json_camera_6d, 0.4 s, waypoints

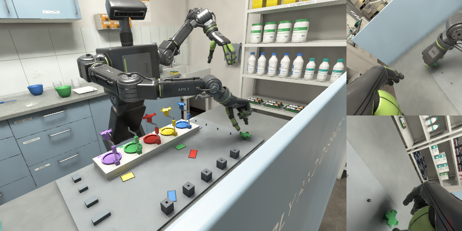R 283 37 773, 38 92 3, 74 -32 60, 31, tips 15 15 124, 14 79 125, 7 44 74, -10 40 66, -22 39 60. L 219 -256 891, 6 92 39, -66 -25 70, 96, tips 15 12 123, 21 -106 124, 4 -106 125, -13 -107 122, -28 -104 102. Base. Camera 423, -6 -92 -39
{"right": {"position": [0.283, 0.037, 0.773], "rotation": [-0.559, 0.208, 0.803, 0.736, -0.321, 0.596], "gripper": 0.031, "thumb": [0.015, 0.015, 0.124], "index": [0.014, 0.079, 0.125], "middle": [0.007, 0.044, 0.074], "ring": [-0.010, 0.040, 0.066], "little": [-0.022, 0.039, 0.060]}, "left": {"position": [0.219, -0.256, 0.891], "rotation": [-0.744, 0.300, -0.596, -0.665, -0.252, 0.703], "gripper": 0.096, "thumb": [0.015, 0.012, 0.123], "index": [0.021, -0.106, 0.124], "middle": [0.004, -0.106, 0.125], "ring": [-0.013, -0.107, 0.122], "little": [-0.028, -0.104, 0.102]}, "base": [0.000, 0.000, 0.000]}

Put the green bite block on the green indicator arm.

{"right": {"position": [0.296, 0.071, 0.775], "rotation": [-0.555, 0.216, 0.803, 0.736, -0.321, 0.596], "gripper": 0.031, "thumb": [0.015, 0.015, 0.124], "index": [0.015, 0.079, 0.125], "middle": [0.007, 0.044, 0.074], "ring": [-0.010, 0.040, 0.066], "little": [-0.021, 0.039, 0.060]}, "left": {"position": [0.219, -0.256, 0.891], "rotation": [-0.744, 0.301, -0.596, -0.665, -0.252, 0.703], "gripper": 0.096, "thumb": [0.015, 0.012, 0.123], "index": [0.021, -0.106, 0.124], "middle": [0.004, -0.106, 0.125], "ring": [-0.013, -0.107, 0.122], "little": [-0.028, -0.104, 0.102]}, "base": [0.000, 0.000, 0.000]}
